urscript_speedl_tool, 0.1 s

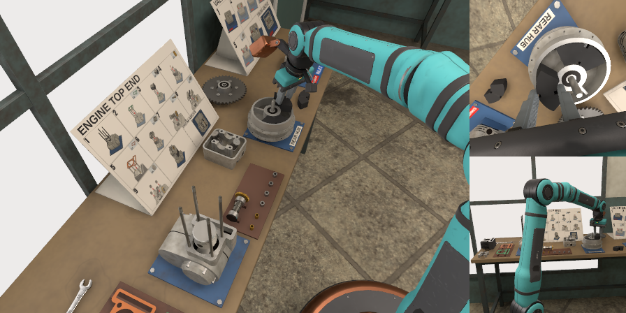R 161 638 776, -13 98 16, -81 -1 -59, 31. Base. Camera 754, 1 77 64, 100 -1 0

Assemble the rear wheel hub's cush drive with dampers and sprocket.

speedl(in_tool([0.003, 0.001, 0.021, 0.00, 0.00, 0.00]), a=5)
rq_move(255)
set_base([0.000, 0.000, 0.00])
